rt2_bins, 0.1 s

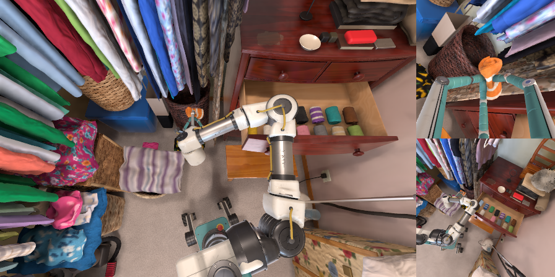R 686 -101 826, 83 -22 -51, 3 -90 44, 10, tips 0 -10 198, 11 14 200, -5 -3 196. Base. Camera 236 -25 1668, 34 -12 -93, -34 -94 0

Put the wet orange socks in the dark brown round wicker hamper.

0 135 134 112 127 124 129 255 128 128 128 128 128 128 128 128 128 128 128 128
